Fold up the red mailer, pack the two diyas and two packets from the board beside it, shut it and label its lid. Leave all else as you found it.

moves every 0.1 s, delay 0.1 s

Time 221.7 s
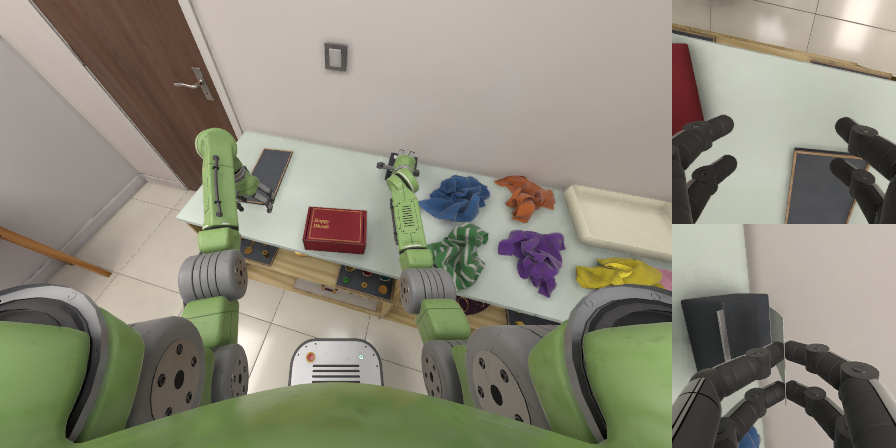C557 R565646416526543586512410541000t518495646i518506646m482506646r482495645e550621284 L434649366506599508401505511080t519548647i518452647m482452647r482548646e444603286 E500557

R468484466493495502500
R467491464496494501500
R466494462498493501500r500516492
R465494462499492501500
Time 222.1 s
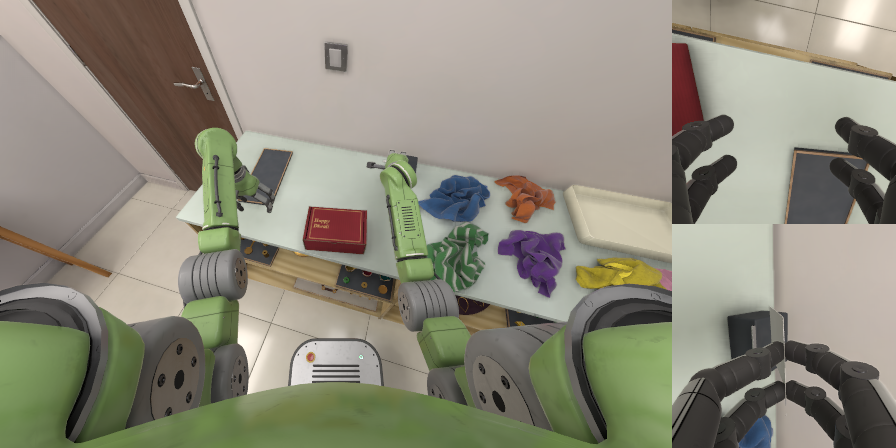C557 R552639402519554582512416553000t518495646i518506646m482506646r482495645e547619275 L434649366506599508401505511080t519548647i518452647m482452647r482548646e444603286 E500557

R465496461500493501500
R466498461501494500500
R467501459503496500500
R468503459505498500500
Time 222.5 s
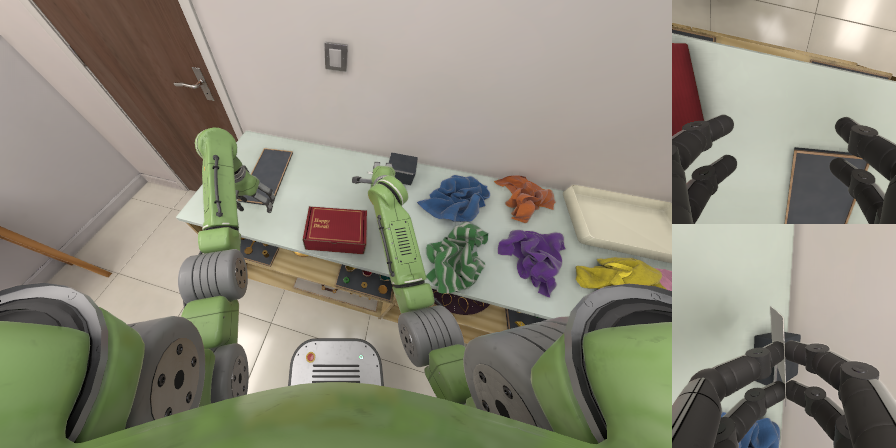C557 R537638387510555583507416554000t518495646i518506646m482506646r482495646e547622261 L434649366506599508401505511080t519548647i518452647m482452647r482548646e444603286 E500557

R468505458507500500500
R468506457508500499500
R469506457509500499500
R469506457509500500500
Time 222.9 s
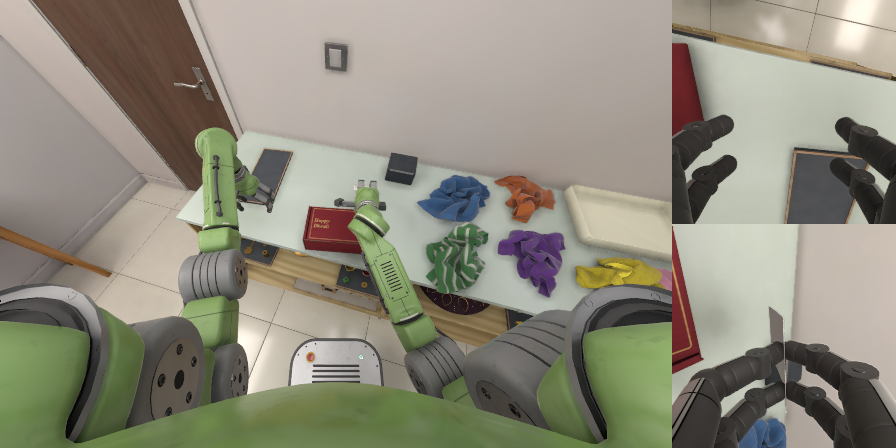C557 R524639370509547588505412547000t518495646i518506646m482506646r482495646e549625246 L434649366506599508401505511080t519548647i518452647m482452647r482548646e444603286 E500557

R469506458508500500500
R469506458508500500500
R475504467507500500500
R487502483
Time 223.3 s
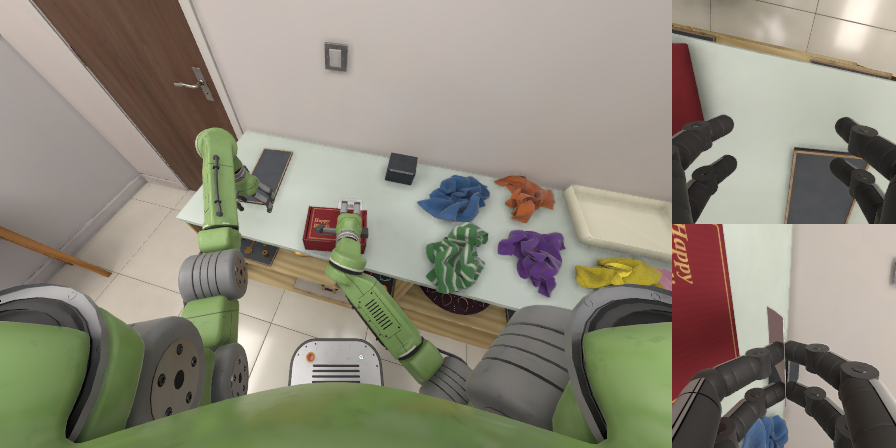C557 R511641353510537592504407537000t518495646i518506646m482506646r482495646e556627238 L434649366506599508401505511080t519548647i518452647m482452647r482548646e444603286 E500557

hold
hold
hold
hold
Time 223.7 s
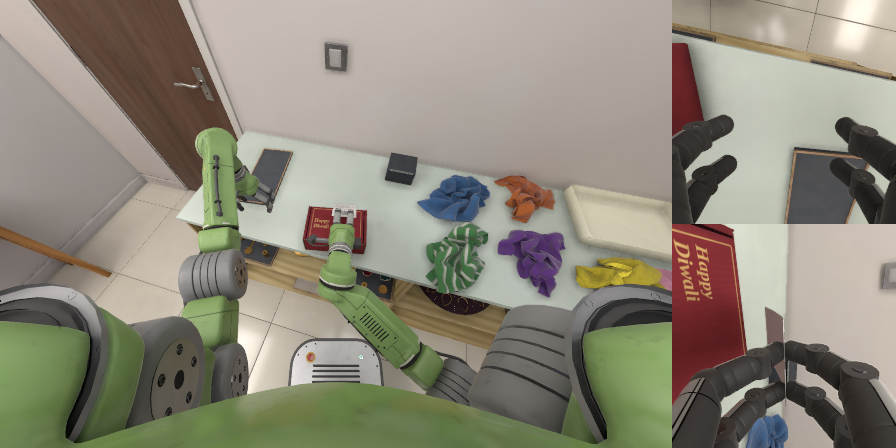C557 R508642349510534593504406534000t518495646i518506646m482506646r482495646e558628238 L434649366506599508401505511080t519548647i518452647m482452647r482548646e444603286 E500557

hold
hold
R501500499
hold
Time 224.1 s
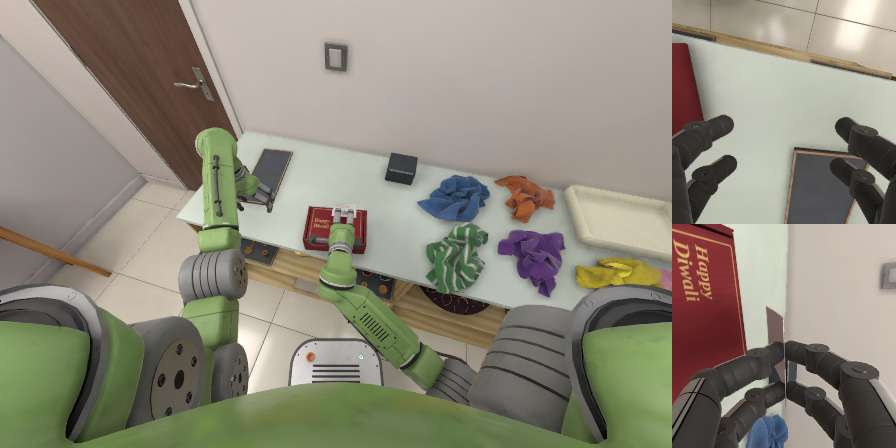C557 R508642349510534593504406534000t518495646i518506646m482506646r482495646e558628238 L434649366506599509401505511080t519548647i518452647m482452647r482548646e444603286 E500557

hold
hold
R500511498
R500522498
R500527498
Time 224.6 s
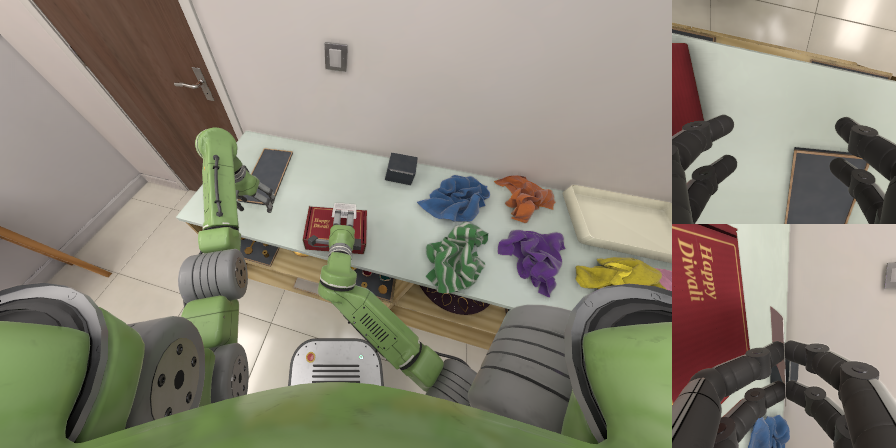C557 R508645349510534593504406534000t518495646i518506646m482506646r482495646e558628238 L434649366506599509401505511080t519548647i518452647m482452647r482548646e444603286 E500557

R500523498
R500518498
R500514497
R500510497
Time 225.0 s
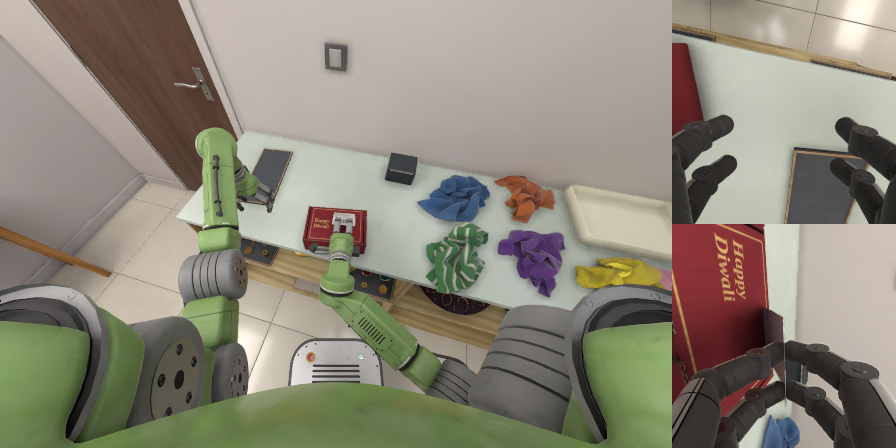C557 R507654348510534593504406534000t518495646i518506646m482506646r482495646e558630237 L434649366506599508401505511080t519548647i518452647m482452647r482548646e444603286 E500557

R500508496
R500507496
R500507495
R500507495t500512494r500515493
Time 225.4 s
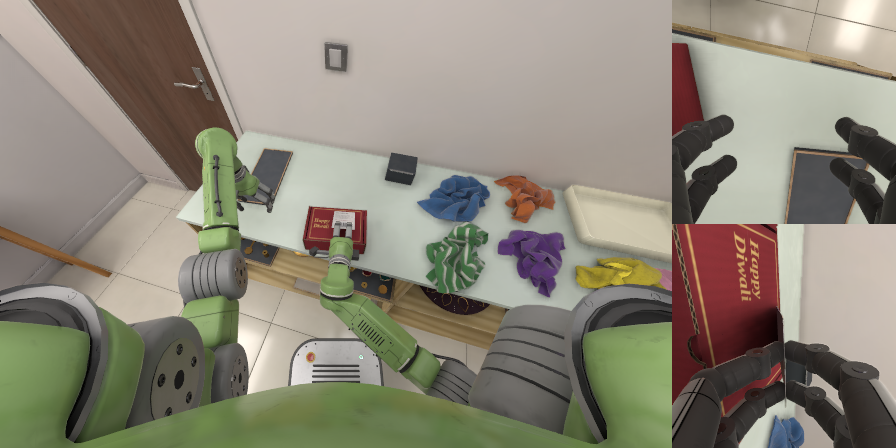C557 R507658347510534593504406534000t518495646i518506646m482506646r482495646e559631237 L434649366506599508401505511080t519548647i518452647m482452647r482548646e444603286 E500557

R500506495
R500504497
hold
hold
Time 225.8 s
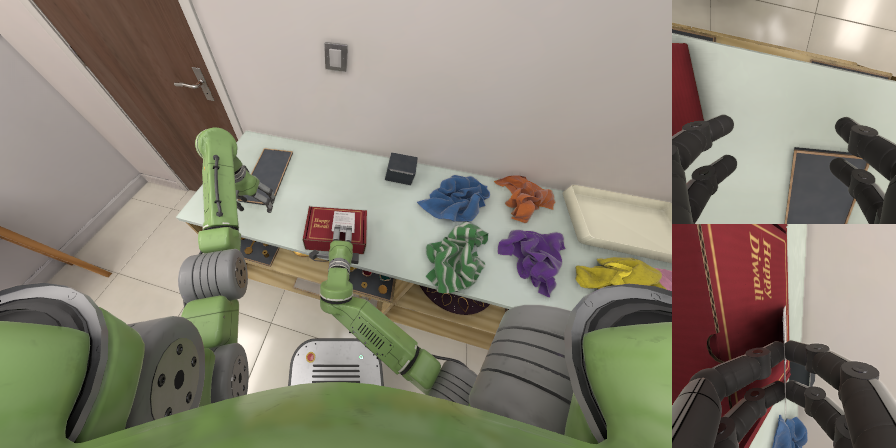C557 R507660346510534593504406534000t518495646i518506646m482506646r482495646e559632237 L434649366506599508401505511080t519548647i518452647m482452647r482548646e444603286 E500557

R501499499
R501499499499500500500t500509495i500486493m500486493r500512494
R501498501492500500500t500503498i500495498m500495498r500504498
R501496503485500501500t500499500i500501500m500501500r500499500
R501496503481500502500t500499500r500499500
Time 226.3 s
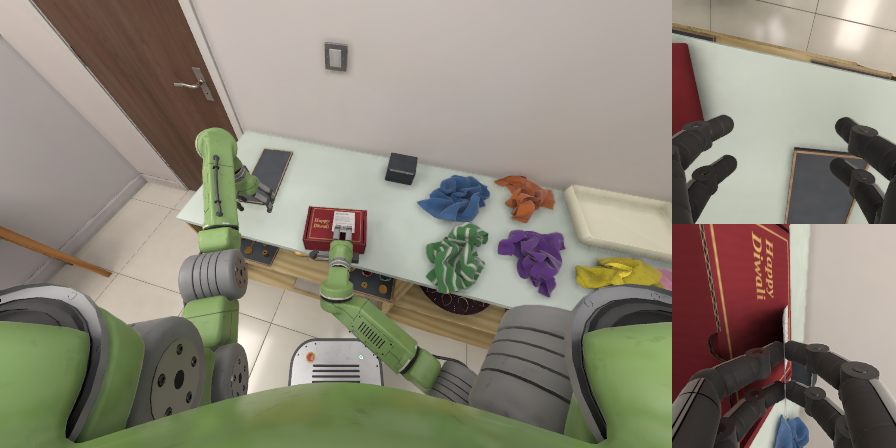C557 R507660346510538592504408538000t518495646i518506646m482506646r482495646e559631237 L434649366506599508401505511080t519548647i518452647m482452647r482548646e444603286 E500557

R501497503480500502500
R500497504479500502500t500499500i500501500m500501500r500499500
R500497504479500502500t500498500i500503500m500502500r500498500
R500498504478500503500t500490500i500509500m500508500r500490500
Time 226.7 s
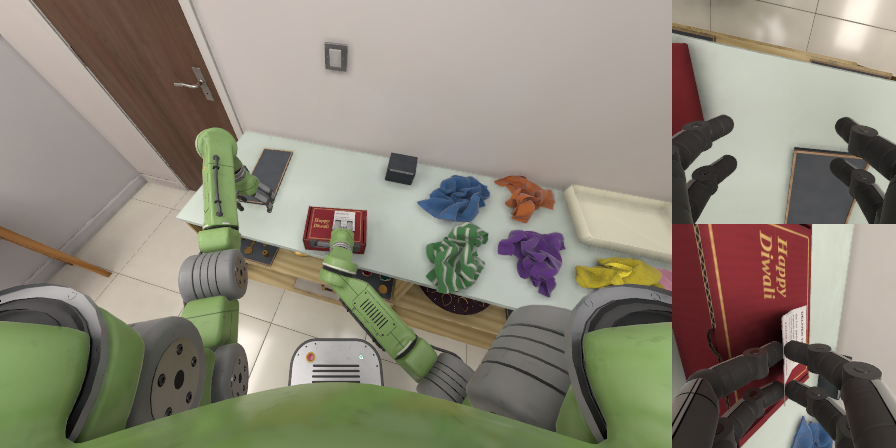C557 R508660348508562578506422562000t518493646i518508646m482508646r482493646e553627241 L434649366506599509401505511080t519548647i518452647m482452647r482548646e444603286 E500557

R501499505477500503500t500494500i500503500m500503500r500494500
R501500506477500503500t500490500i500506500m500507500r500489500
R501501506476500502500t500493500r500492500
R501502506476500502500t501487500i500509500m500510500r500486500
